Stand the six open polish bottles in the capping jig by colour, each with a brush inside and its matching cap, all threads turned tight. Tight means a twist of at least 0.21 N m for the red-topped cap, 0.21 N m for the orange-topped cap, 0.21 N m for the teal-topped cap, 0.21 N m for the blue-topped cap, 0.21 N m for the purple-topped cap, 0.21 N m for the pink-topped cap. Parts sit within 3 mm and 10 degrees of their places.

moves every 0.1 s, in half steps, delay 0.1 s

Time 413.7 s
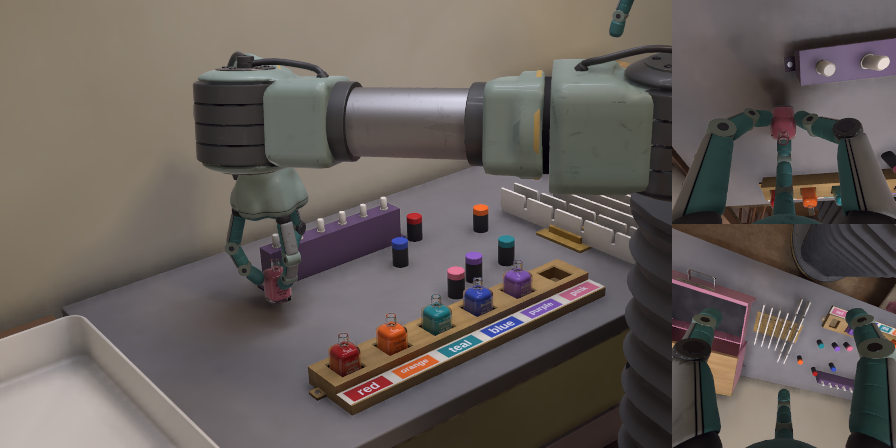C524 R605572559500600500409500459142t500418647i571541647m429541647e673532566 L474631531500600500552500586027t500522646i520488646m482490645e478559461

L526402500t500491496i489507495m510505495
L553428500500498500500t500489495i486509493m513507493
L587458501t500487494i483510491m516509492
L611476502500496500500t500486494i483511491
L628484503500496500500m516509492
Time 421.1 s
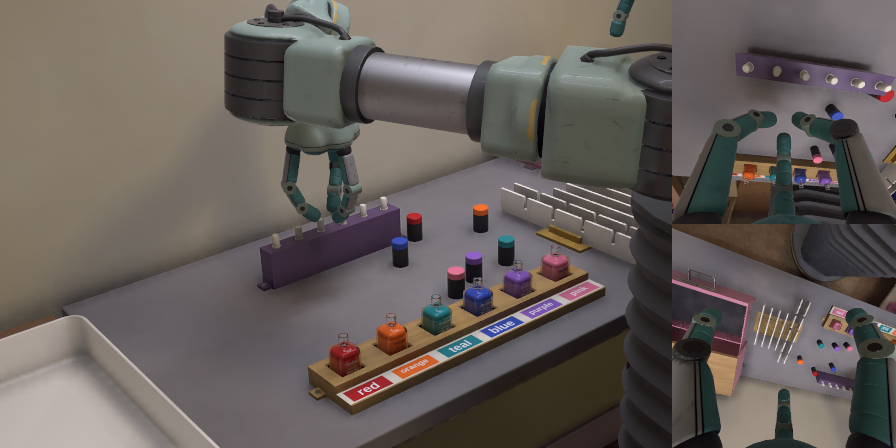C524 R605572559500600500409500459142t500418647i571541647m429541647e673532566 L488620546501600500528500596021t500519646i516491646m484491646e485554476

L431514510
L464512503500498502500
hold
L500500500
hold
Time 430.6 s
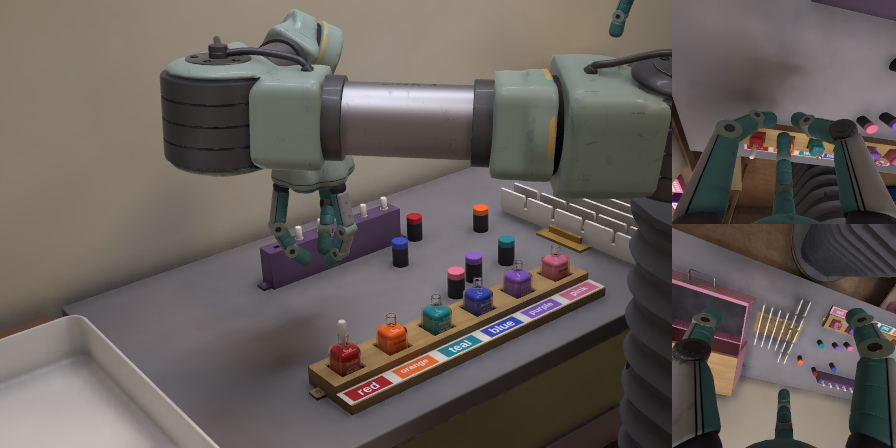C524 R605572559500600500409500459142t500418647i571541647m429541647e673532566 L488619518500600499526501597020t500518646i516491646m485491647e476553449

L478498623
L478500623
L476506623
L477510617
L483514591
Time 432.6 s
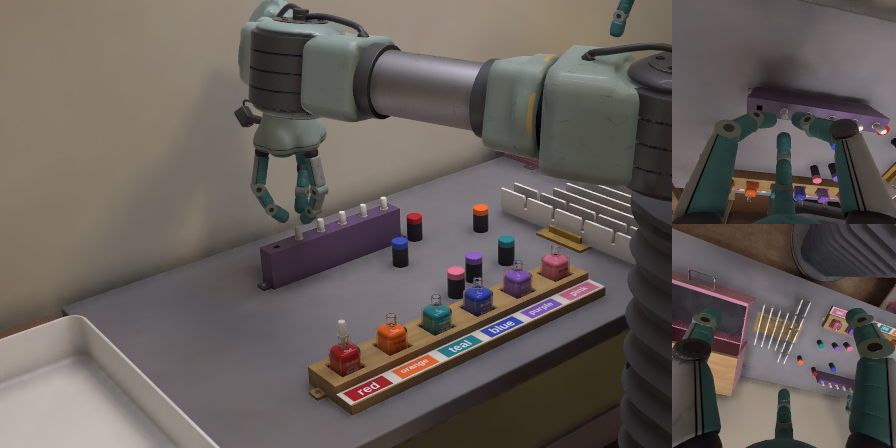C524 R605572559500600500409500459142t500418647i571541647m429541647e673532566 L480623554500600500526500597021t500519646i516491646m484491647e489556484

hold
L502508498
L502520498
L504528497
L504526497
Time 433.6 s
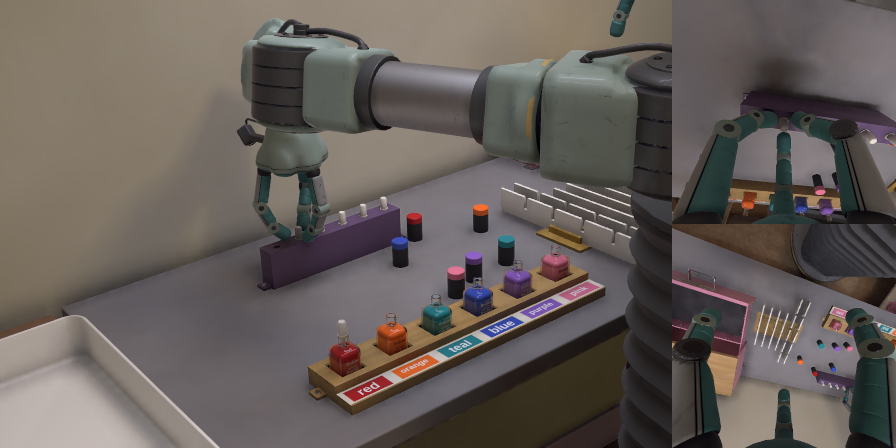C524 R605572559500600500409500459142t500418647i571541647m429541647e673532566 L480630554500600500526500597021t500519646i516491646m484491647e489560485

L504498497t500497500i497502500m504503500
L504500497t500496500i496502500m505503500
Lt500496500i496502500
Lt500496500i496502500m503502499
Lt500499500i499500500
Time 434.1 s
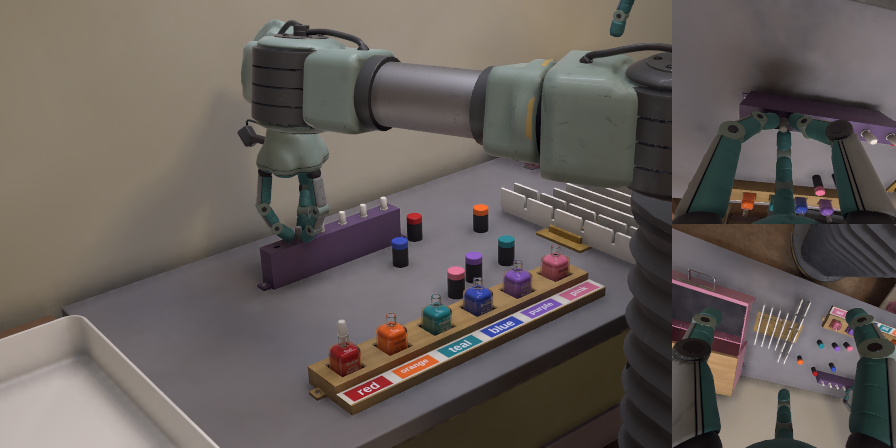C524 R605572559500600500409500459142t500418647i571541647m429541647e673532566 L480630554500600500526500597011t500514646i512493646m489494647e489560485

Lt500494497i492505495m509505495
L502496498t500498500i498501500m501500500
L502492498t500495498i493504497m506503497
L502472498t500488494i485509491m514508491
L502448498t500483490i478513484m521513484
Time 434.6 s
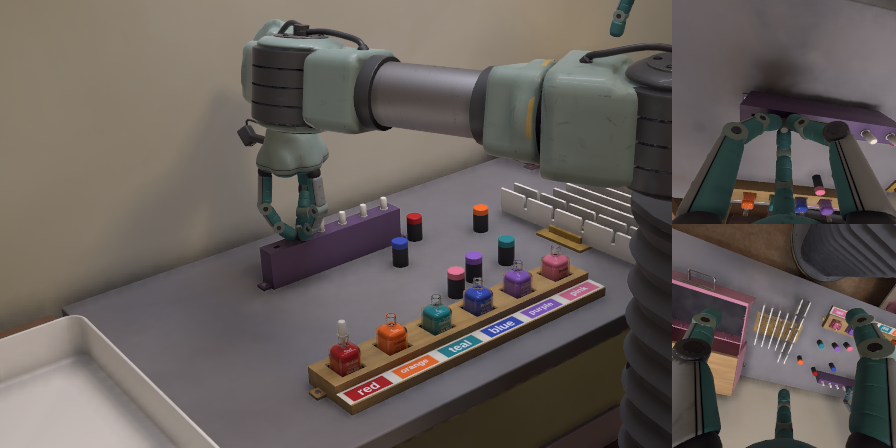C524 R605572559500600500409500459142t500418647i571541647m429541647e673532566 L480629554500600500526500597005t500511646i509494646m492495645e489559484

L502416498t500485492i481511487m518511487
L505400495t500487493i483510488m516510489
L513406478i484510489m515509490
L524428454t500488493
L537454422i485509489m515508490
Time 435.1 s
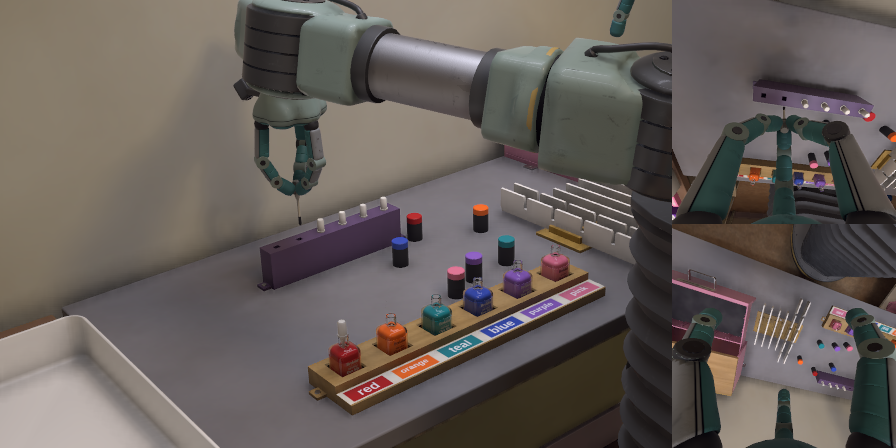C524 R606572559500600500409500459142t500418647i571541647m429541647e673532566 L482611551500600500526500597004t500511645i508495645m492496645e487548480

L548472398i485509490m514508491
L556484385t500488494
L559490380t500488493i484510489m515509490
L559494380
L559498380
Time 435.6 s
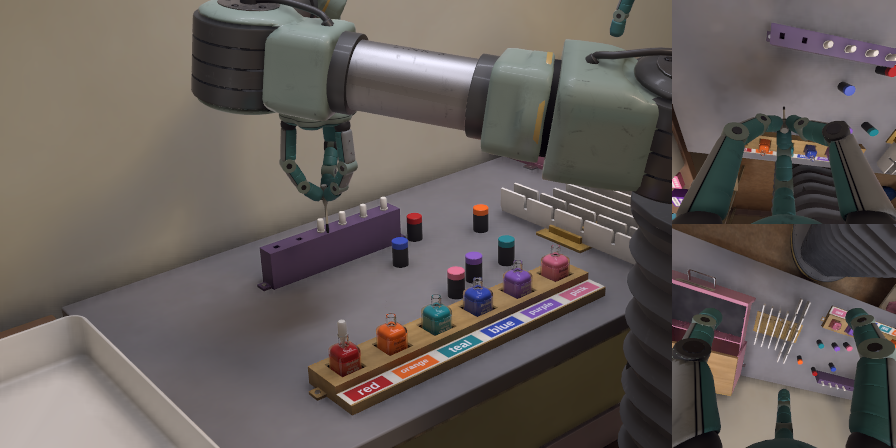C524 R605572559500600500409500459142t500418647i571541647m429541647e673532566 L493607526499600500526500597004t500511645i508495645m492496645e478546457

L559502380
L559504380
L558510384
L553516393t500487493i483511488m516509489
L539526423
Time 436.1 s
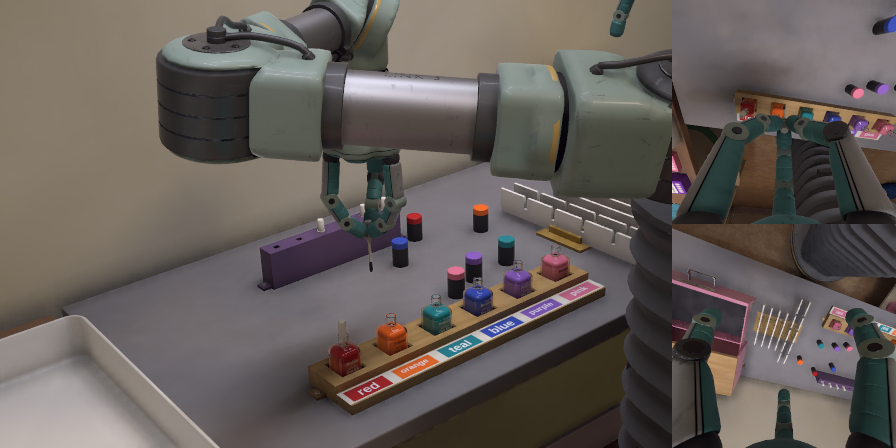C524 R605572559500600500409500459142t500418647i571541647m429541647e673532566 L505609503499600500526500597004t500511645i508495645m492496645e475549440

L522532456
L510526484
L503514495
L504504499
hold
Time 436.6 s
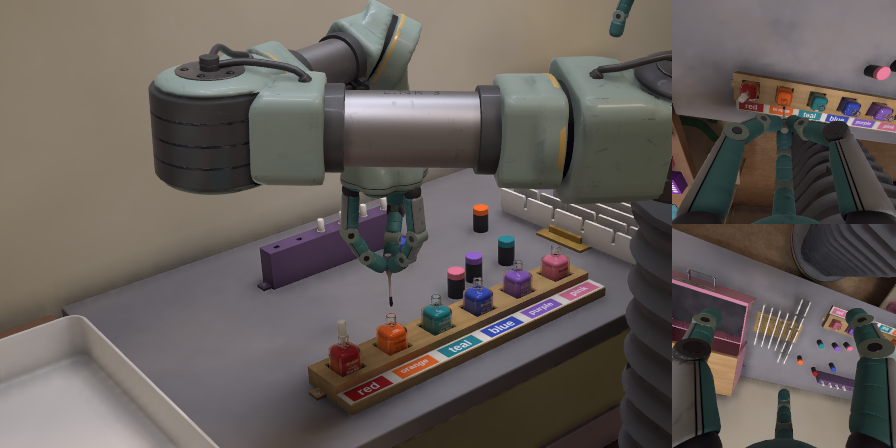C524 R605573559500600500409500459142t500418647i571541647m429541647e673532566 L509614495500600500526500597004t500511645i508495645m492496645e475553433

hold
hold
hold
hold
hold
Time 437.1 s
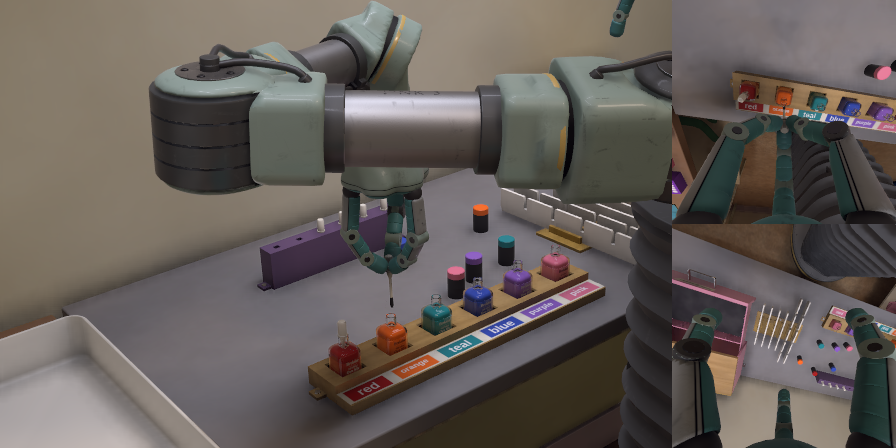C524 R605572559500600500409500459142t500418647i571541647m429541647e673532566 L509614495500600500526500597004t500511645i508495645m492496645e475553433

hold
L502498500
hold
Lm515510490
L502496500
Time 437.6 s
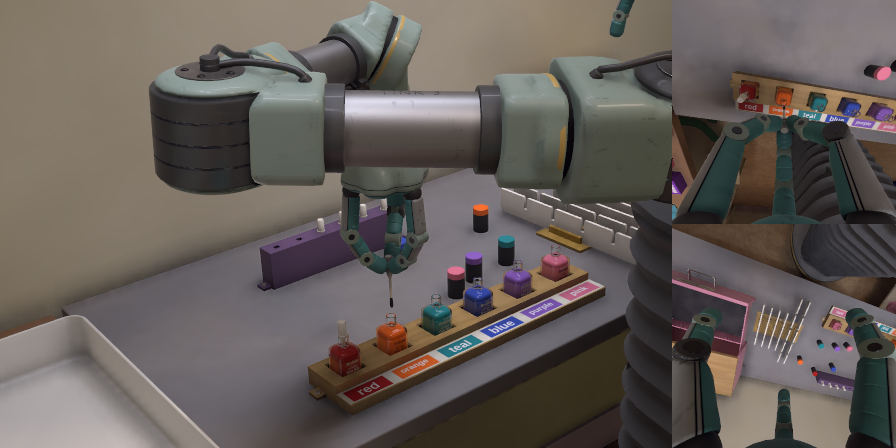C524 R605572559500600500409500459142t500418647i571541647m429541647e673532566 L509615495500600500526500597004t500511645i508495645m492496645e475553433

hold
hold
L502500500
L500508500
L500520500
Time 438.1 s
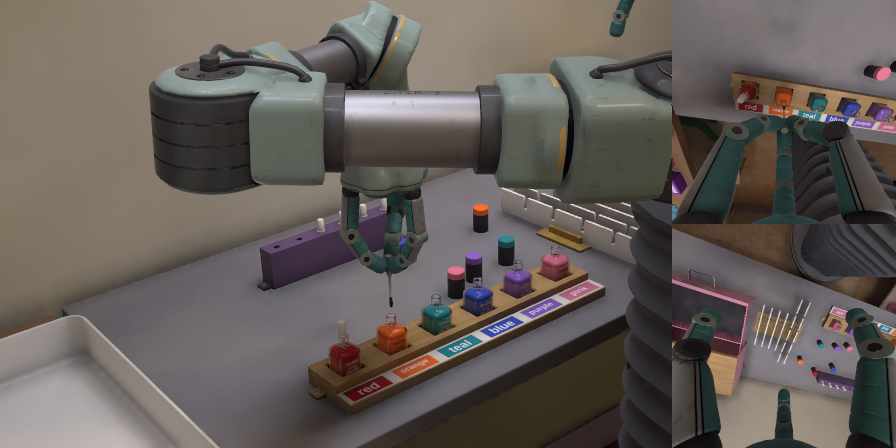C524 R605572559500600500409500459142t500418647i571541647m429541647e673532566 L509615495500600500526500597004t500511645i508495645m492496645e475553434

L502532498i484510489m515509490
L502540498
L502544498
L504544497
L504540497
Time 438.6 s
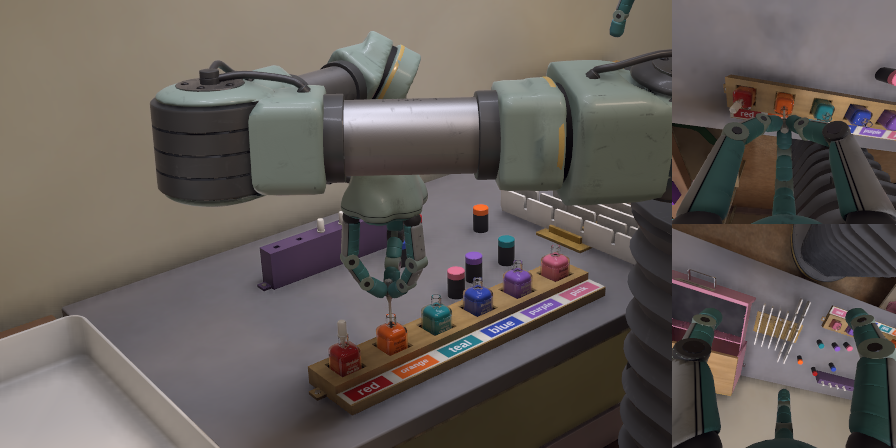C524 R605572559500600500409500459142t500418647i571541647m429541647e673532566 L508624495500600500526500597004t500511645i508495645m492496645e475557434

L504528499
L502518500
hold
hold
hold
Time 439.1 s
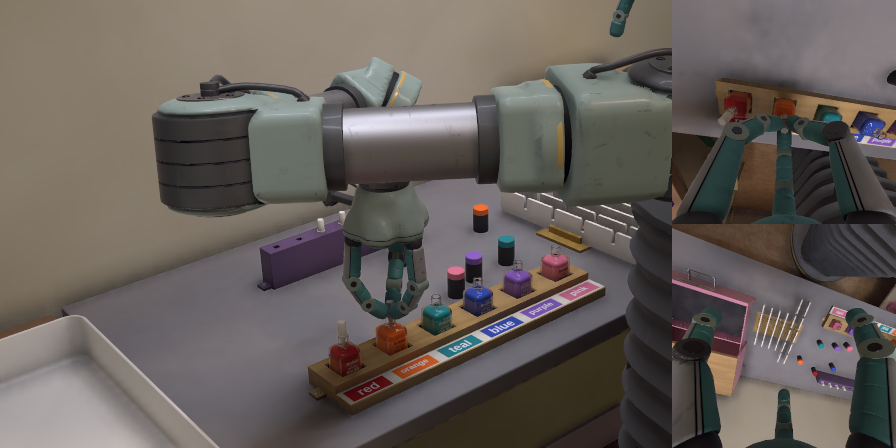C524 R605572559500600500409500459142t500418647i571541647m429541647e673532566 L508629495500600500526500597004t500511645i508495645m492496645e475559434

Lt500488493i485510489m514509490
Lt500494497i492505495m507504496
L502496498t500501500i500500501m500500501
Lt500502500i501499500m499499500
L502492498t500502500i502499500m498499500
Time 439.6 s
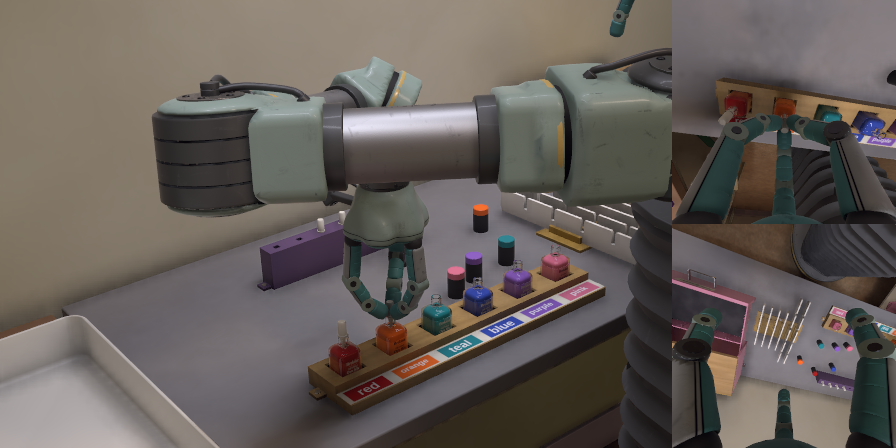C524 R605572559500600500409500459142t500418647i571541647m429541647e673532566 L508629495500600500526500597006t500513646i510494646m491495646e475559434

L504476499t500503499i503498499m497498499
L501456504t500503500
L494450529t500502500i503498500m496498500
L482456559t500502501i503498501m496498501e504472552
L475470589i503499501m497498501
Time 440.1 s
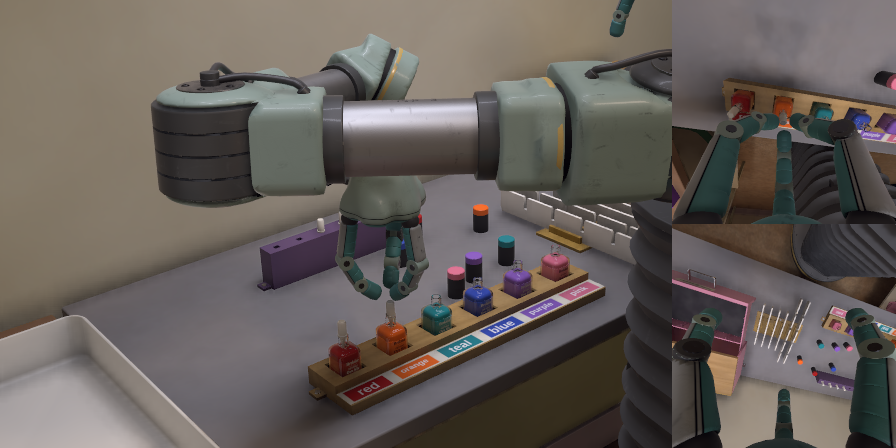C524 R605572559500600500409500459142t500418647i571541647m429541647e673532566 L507621499500600500526500597016t500516645i513492646m487493645e475555438

L467480606t500502501m498498501
L467486616m498499501
L465490618
L465494618
L465496616
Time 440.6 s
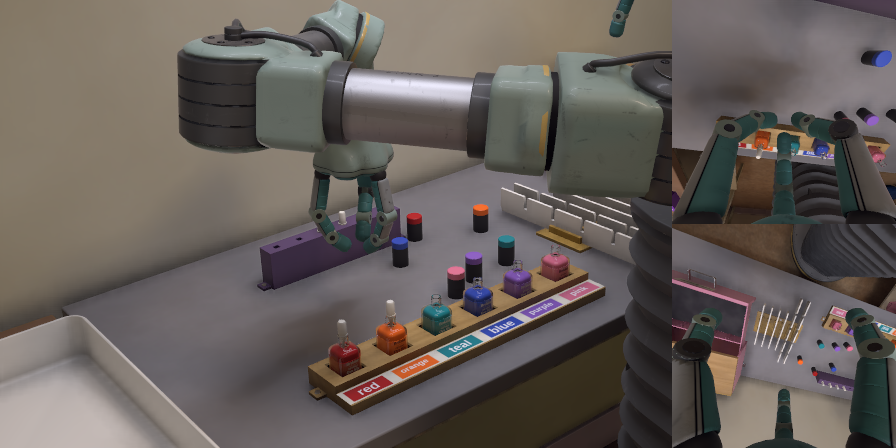C524 R605572559501600500409500459142t500418647i571541647m429541647e673533566 L500619522501600499526501597020t500518646i515491646m484491646e477552454

L465500616
L465502616
L464506614
L467510608
L474514585
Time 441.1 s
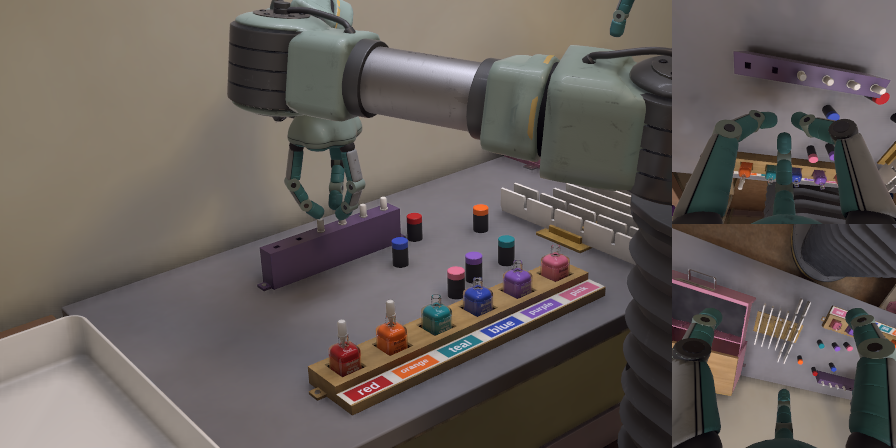C524 R605572559500600500409500459142t500418647i571541647m429541647e673533566 L490620552501600499526501597020t500518646i515491646m484491647e488553482

L482516559
L490512528
L495506509
L500500500
hold
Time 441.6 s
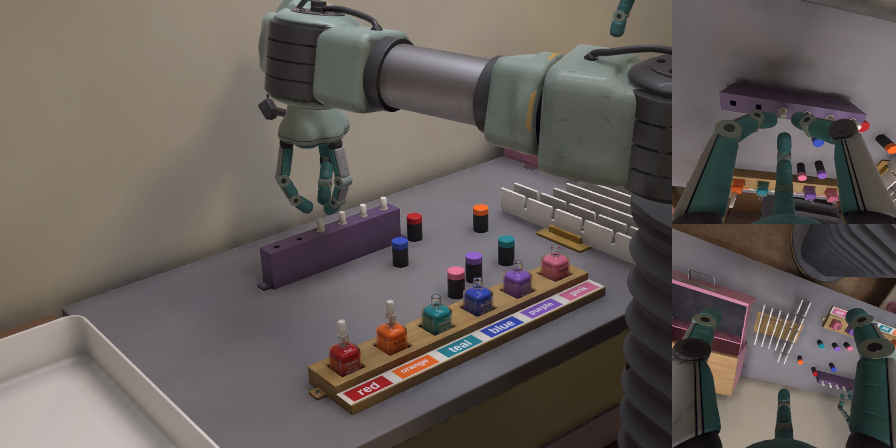C524 R605572559500600500409500459142t500418647i571541647m429541647e673533566 L488623560500600500526500597020t500518646i515491646m484491647e493555490

hold
L502498498
hold
hold
hold
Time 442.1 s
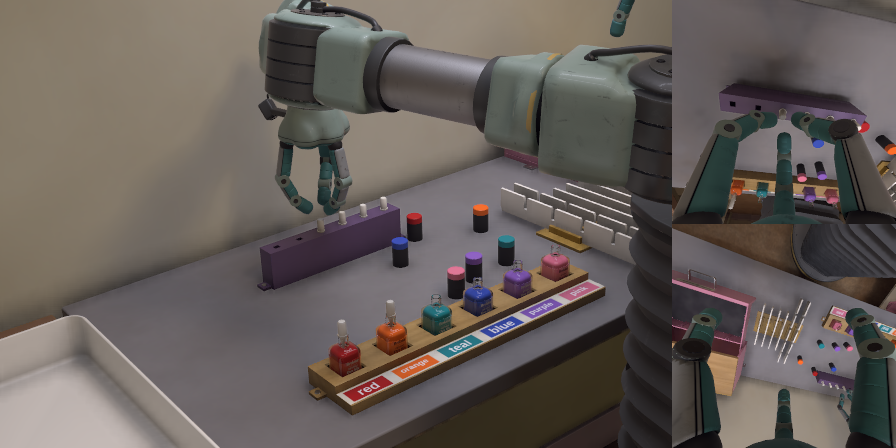C524 R605572559500600500409500459142t500418647i571541647m429541647e673533566 L488623560500600500526500597020t500518646i515491646m484491647e493555490

hold
L501498496
hold
hold
L501496496
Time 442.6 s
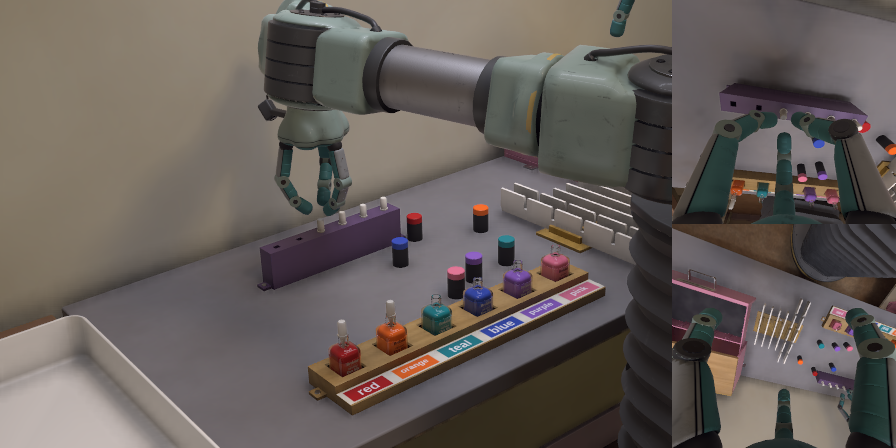C524 R605572559500600500409500459142t500418647i571541647m429541647e673533566 L488623560500600500526500597020t500518646i515491646m484491647e493555489

hold
hold
L504508497
L504520497
L504530497
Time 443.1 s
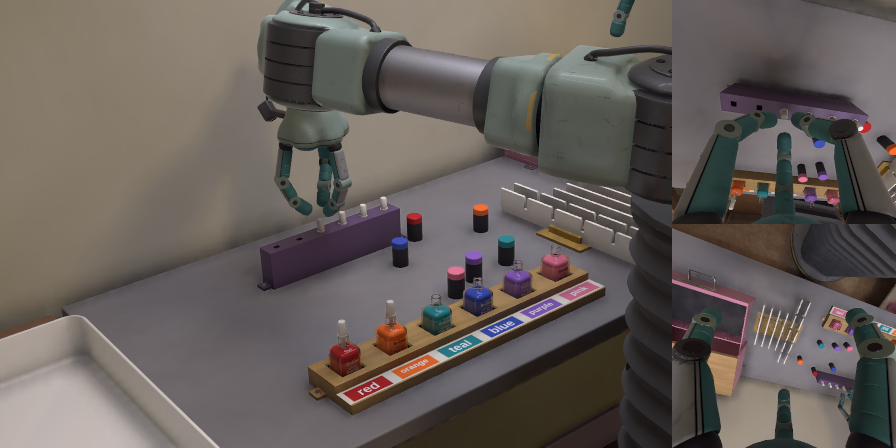C524 R605572559500600500409500459142t500418647i571541647m429541647e673533566 L488625559500600500526500597020t500518646i515491646m484491647e493556489

L502528498
L502520498
L502512498
L502506498
hold
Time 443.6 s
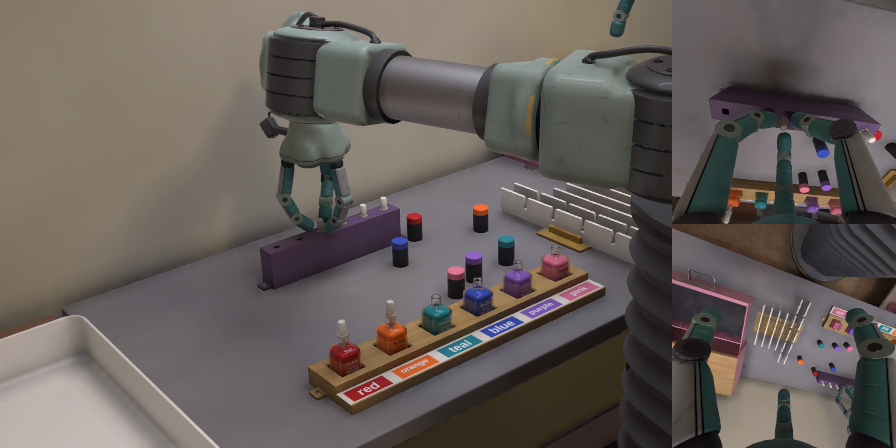C524 R605572559500600500409500459142t500418647i571541647m429541647e673533566 L488630559500600500526500597020t500518646i515491646m484491647e493559489

hold
hold
Lt500496500i497501500m504502500
L502498498i497502500
Lt500495500i496502500m505502500
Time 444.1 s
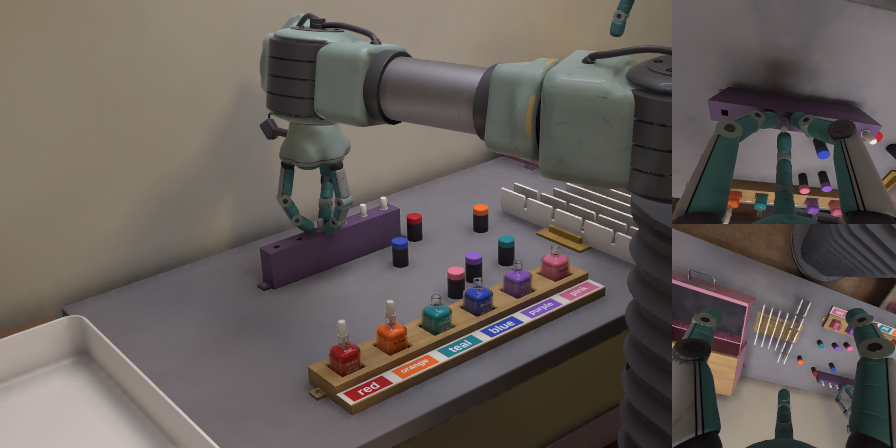C524 R605572559500600500409500459142t500418647i571541647m429541647e673533566 L488630559500600500526500597015t500515646i514492646m486492647e493559490

Lt500496500i496502500m504502500
L504498497t500497499i496502498m505503498
Lt500489495i487508493m514508492
Lt500498499i497502499m503502498
L502492498t500494497i492504496m508505495
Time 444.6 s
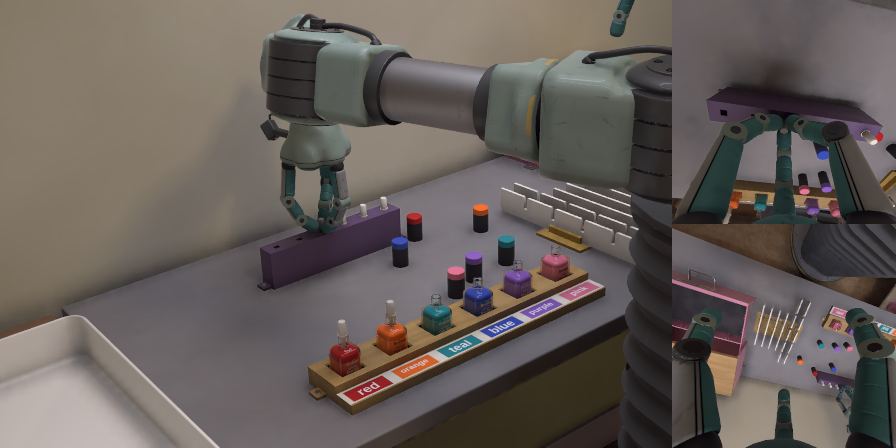C524 R605572559500600500409500459142t500418647i571541647m429541647e673533566 L488630559500600500526500597005t500511646i510495646m491495646e493559490

L502472498t500489494i486508491m514508491
L502448498t500488493i484509490m516509490
L502418498t500488494i486508491m515508491
L503402493i485508491
L515406480
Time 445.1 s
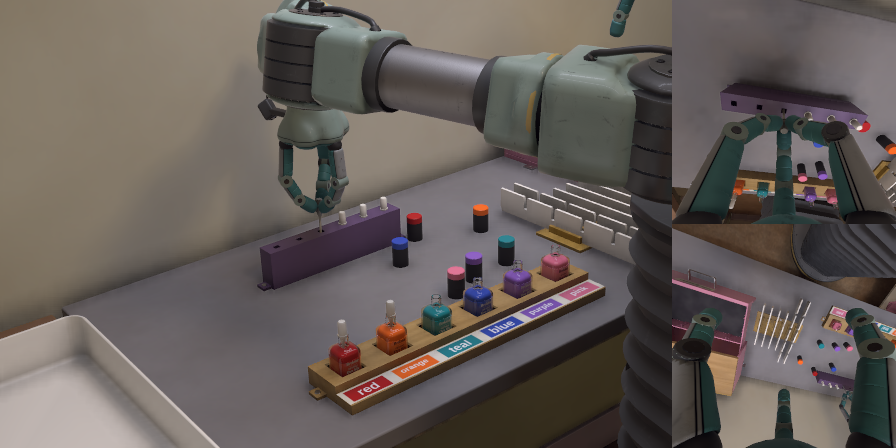C524 R605572559500600500409500459142t500418647i571541647m429541647e673533566 L488618559500600500526500597004t500510645i509495645m492495645e493552489

L528426457
L546452428
L557472407t500490495i487508492m514508492
L567484391m513508492
L570490388i488508492
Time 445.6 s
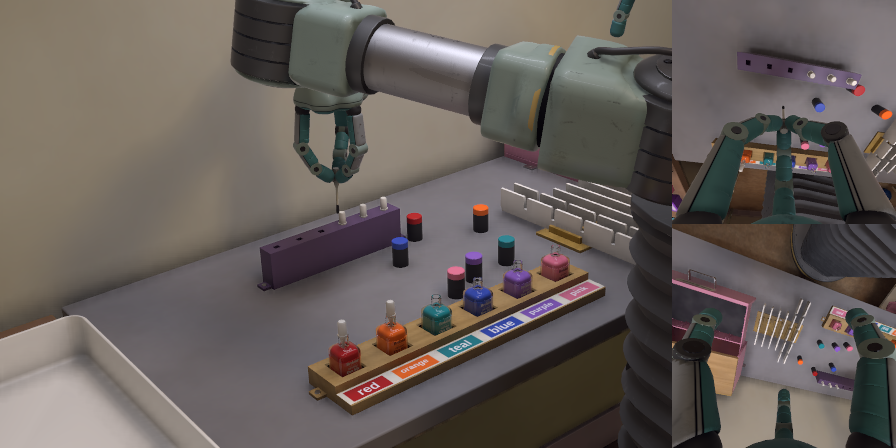C524 R605572559500600500409500459142t500418647i571541647m429541647e673533566 L497608544499600500526500597004t500510646i509495645m492495646e485545474

L572494388t500491495i488507493m512507493
L572498388
L572502388i489507493m511506493
L572506388
L569510391
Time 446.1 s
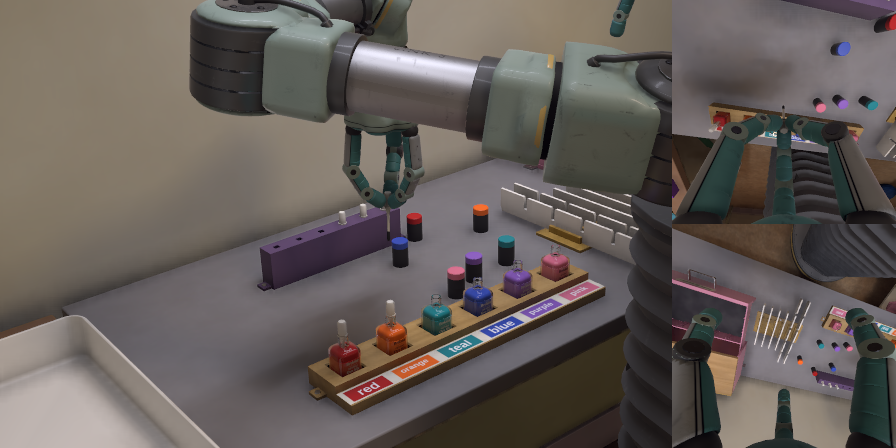C524 R605572559500600500409500459142t500418647i571541647m429541647e673533566 L513608519499600501526500597004t500510646i509495645m492495646e479546457

L564516400
L546526428
L528534459
L512526486
L505514495
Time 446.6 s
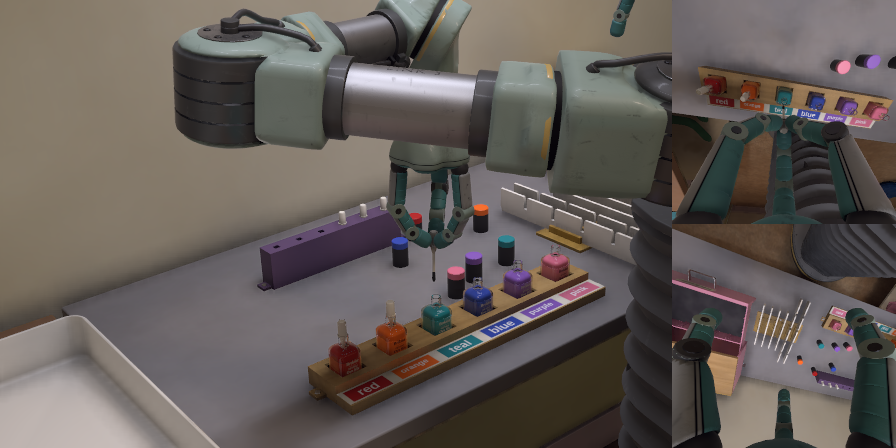C524 R605572559500600500409500459142t500418647i571541647m429541647e673533566 L522614504500600500526500597004t500510646i509495645m492495646e477551451

L502504500
hold
hold
hold
hold
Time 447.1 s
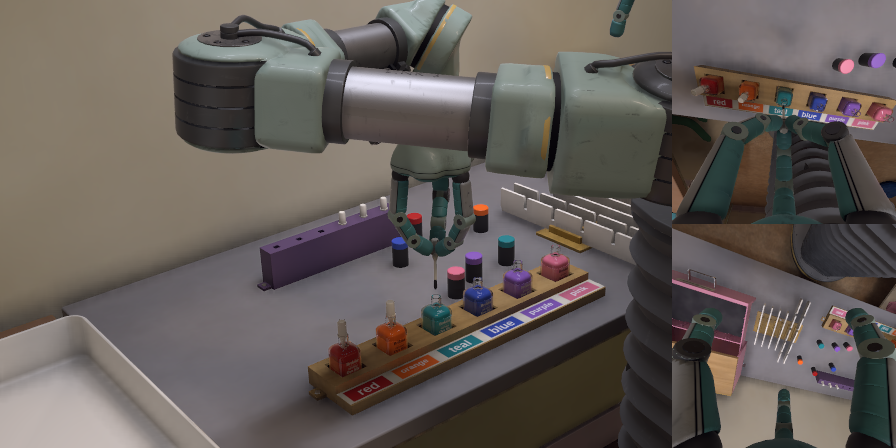C524 R605572559500600500409500459142t500418647i571541647m429541647e673533566 L522614504500600500526500597004t500510646i509495645m492495646e477551451

hold
hold
hold
L504498499
hold
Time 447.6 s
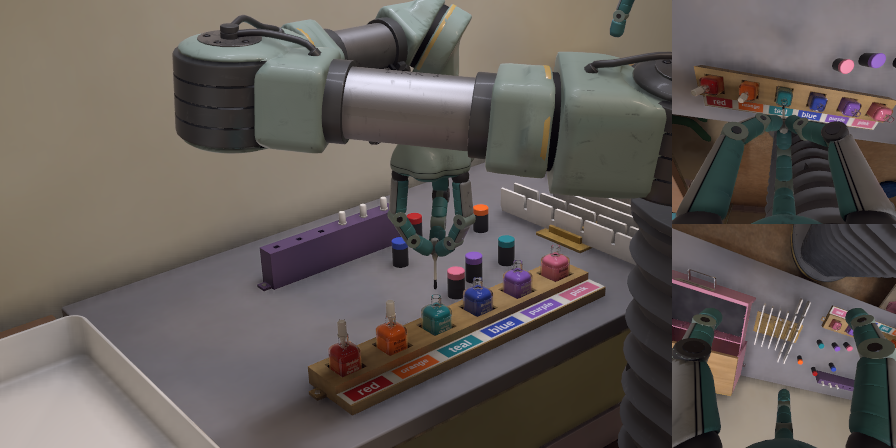C524 R605572559500600500409500459142t500418647i571541647m429541647e673533566 L522614504500600500526500597004t500510646i509495645m492495646e477551452

hold
L502496500
hold
hold
L502502500
